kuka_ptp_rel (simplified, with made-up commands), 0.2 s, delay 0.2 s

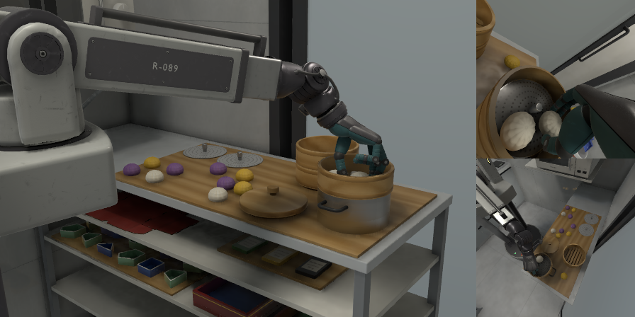R joints 3 78 64 -32 -52 36, 663 -109 122, -11 -19 -98, 87 -49 0, 42, tips 15 17 122, 24 74 123, 6 73 122, -8 31 77, -18 32 69. Torso joints 696. Base. Camera -195 -826 523, 57 76 -31, 79 -61 -2

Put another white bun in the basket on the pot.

GRIP(50.1)
